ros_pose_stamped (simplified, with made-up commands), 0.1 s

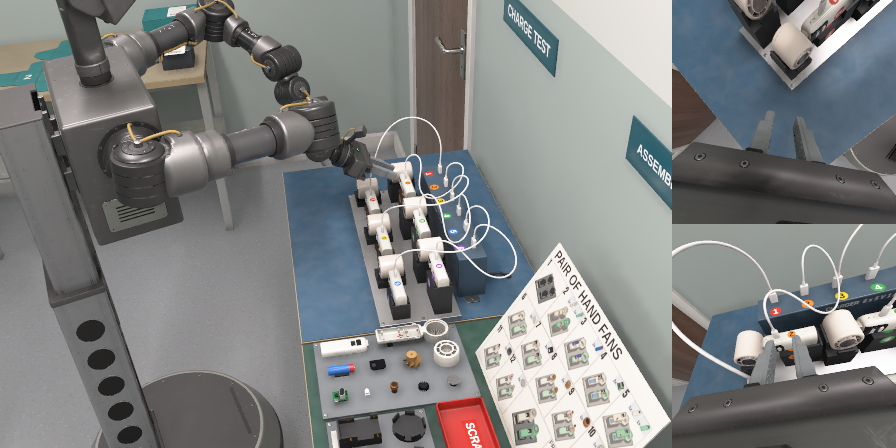R 678 -25 131, 82 -24 -51, -28 -96 -1, 23. L 590 169 101, 30 -28 -91, -92 -33 -20, 28. Base. Camera -13 -1439 1105, 29 76 -58, 91 -40 -8
right_pose: {position: {x: 0.6785, y: -0.0252, z: 0.1315}, orientation: {x: 0.861, y: -0.126, z: 0.489, w: 0.065}}
right_gripper: {position: 0.0231}
left_pose: {position: {x: 0.5898, y: 0.1691, z: 0.1006}, orientation: {x: 0.788, y: -0.579, z: 0.210, w: 0.024}}
left_gripper: {position: 0.0279}
base: {forward: 0.0000, left: 0.0000, turn_left: 0.000}

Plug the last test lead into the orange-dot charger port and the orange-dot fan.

right_pose: {position: {x: 0.6478, y: -0.0605, z: 0.1422}, orientation: {x: 0.864, y: -0.083, z: 0.497, w: -0.009}}
left_pose: {position: {x: 0.5900, y: 0.1674, z: 0.1007}, orientation: {x: 0.788, y: -0.579, z: 0.209, w: 0.023}}
